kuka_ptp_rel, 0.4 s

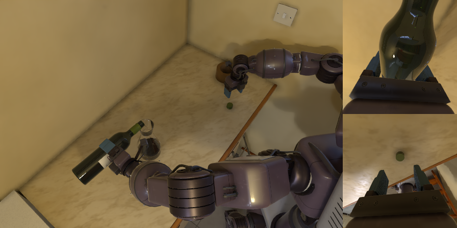R joints 113 9 -89 61 -76 78 -128, 620 200 121, 0 0 -100, 35 -94 0, 62. L joints 59 140 -109 117 -47 -55 86, 313 778 230, 74 67 -2, 4 -8 -100, 72. Torso joints 204. Camera -176 596 1063, 60 -7 -80, -13 -99 -1

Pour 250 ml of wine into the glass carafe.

R: PTP_REL {A1 0.00, A2 0.04, A3 0.00, A4 0.08, A5 -0.01, A6 -0.02, A7 0.03}
L: PTP_REL {A1 1.96, A2 -1.71, A3 -2.84, A4 -0.29, A5 -0.53, A6 -1.02, A7 6.98}
L: GRIP(62.2)
